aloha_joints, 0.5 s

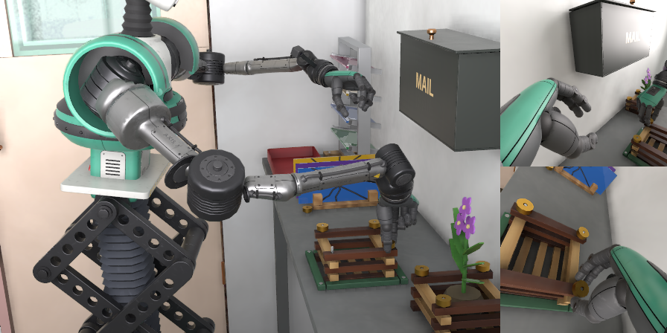R joints 57 37 -49 71 88 -73 -61, 565 -168 85, 0 -1 -100, 19 98 -1, 24, tips 15 27 124, 24 66 125, 6 67 126, -10 40 65, -21 39 58. L joints 39 72 -34 112 115 -30 -5, 519 170 291, 11 -70 -71, -85 30 -43, 32, tips 15 -23 124, 24 -71 125, 6 -70 125, -10 -40 66, -21 -39 59. Torso joints 249. Base. Camera 402 -1432 641, -8 95 -29, 100 8 -4
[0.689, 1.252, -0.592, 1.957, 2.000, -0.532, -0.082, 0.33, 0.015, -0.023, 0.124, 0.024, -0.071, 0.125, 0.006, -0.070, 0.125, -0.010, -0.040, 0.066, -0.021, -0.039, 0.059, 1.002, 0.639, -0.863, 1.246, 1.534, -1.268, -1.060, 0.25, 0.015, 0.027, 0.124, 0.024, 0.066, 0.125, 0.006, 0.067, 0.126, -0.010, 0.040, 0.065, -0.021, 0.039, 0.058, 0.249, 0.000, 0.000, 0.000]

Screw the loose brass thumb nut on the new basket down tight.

[0.689, 1.252, -0.592, 1.957, 2.001, -0.532, -0.083, 0.33, 0.015, -0.023, 0.124, 0.024, -0.070, 0.125, 0.006, -0.070, 0.125, -0.010, -0.040, 0.066, -0.021, -0.039, 0.059, 1.070, 0.559, -0.875, 1.084, 1.591, -1.414, -1.319, 0.05, 0.015, 0.035, 0.123, 0.023, 0.061, 0.124, 0.006, 0.060, 0.125, -0.010, 0.040, 0.064, -0.021, 0.039, 0.059, 0.249, 0.000, 0.000, 0.000]
